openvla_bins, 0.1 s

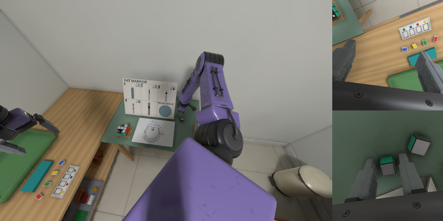R 134 27 932, 0 61 79, -45 71 -55, 36. L -456 104 397, 0 61 79, -64 61 -47, 94. Base. Head -50 52. Camera 1530, 0 -61 -79

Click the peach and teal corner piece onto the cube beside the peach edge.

128 128 128 128 128 128 1 128 128 128 128 128 128 255 128 128 128 128 128
